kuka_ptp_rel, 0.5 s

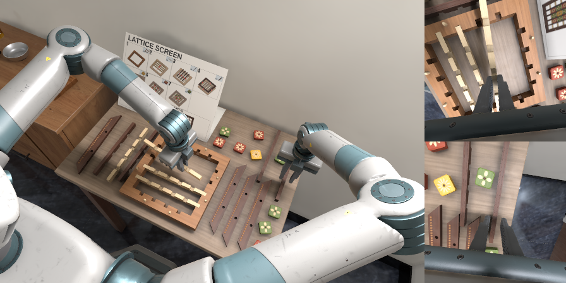R joints -64 134 35 94 -71 54 -146, 617 -410 58, 0 0 -100, -1 -100 0, 25. L joints 95 7 -106 111 -96 74 4, 487 -65 78, 9 -1 -100, 98 -18 9, 11. Torso joints 703. Base. Camera 98 -303 940, 51 18 -84, 41 -91 5

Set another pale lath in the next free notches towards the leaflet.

R: PTP_REL {A1 0.03, A2 0.03, A3 -0.01, A4 0.06, A5 -0.03, A6 -0.01, A7 0.08}
L: PTP_REL {A1 -1.83, A2 -2.63, A3 -0.80, A4 -3.09, A5 -1.58, A6 0.19, A7 4.25}
L: GRIP(0.2)
